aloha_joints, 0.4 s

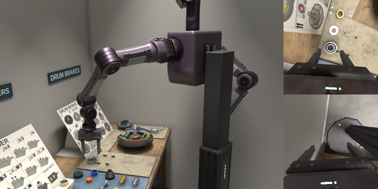R joints -56 1 1 92 0 -36 136, 26 -232 727, 0 -1 -100, -71 71 -1, 110. L joints 71 83 -114 92 -47 -3 52, 328 494 918, 0 -1 -100, -72 -69 0, 64. Torso joints 923. Base. Camera -675 1167 1502, 67 -70 -24, -73 -68 -2
[1.244, 1.450, -1.996, 1.608, -0.818, -0.059, 0.903, 0.58, -0.979, 0.011, 0.011, 1.600, -0.009, -0.620, 2.366, 1.00, 0.923, 0.000, 0.000, 0.000]

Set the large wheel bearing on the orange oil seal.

[1.311, 1.417, -2.106, 1.583, -0.777, -0.048, 0.924, 0.58, -0.979, 0.011, 0.011, 1.600, -0.008, -0.620, 2.366, 1.00, 0.923, 0.000, 0.000, 0.000]
